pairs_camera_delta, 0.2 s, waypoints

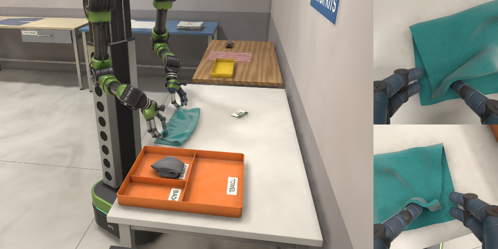R -114 37 1605, 41 86 30, -41 47 -78, 36, tips 0 -27 145, 12 26 147, -12 26 146. L -30 -104 1904, 36 88 32, -44 46 -77, 37, tips 0 28 146, 12 -26 146, -12 -26 147. Base. Camera 762, 0 -90 -43

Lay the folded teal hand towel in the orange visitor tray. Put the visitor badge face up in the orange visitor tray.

R: position x=-10 y=-25 z=-8 rotation rx=-1.0 ry=-1.7 rz=+6.0 grip=+1 thumb thumb_x=+0 thumb_y=+0 thumb_z=+0 index index_x=+0 index_y=+0 index_z=+0 middle middle_x=+0 middle_y=+0 middle_z=+0 | L: position x=-8 y=-24 z=-10 rotation rx=+1.1 ry=-1.4 rz=+4.2 grip=+1 thumb thumb_x=+0 thumb_y=+0 thumb_z=+0 index index_x=+0 index_y=+0 index_z=+0 middle middle_x=+0 middle_y=+0 middle_z=+0
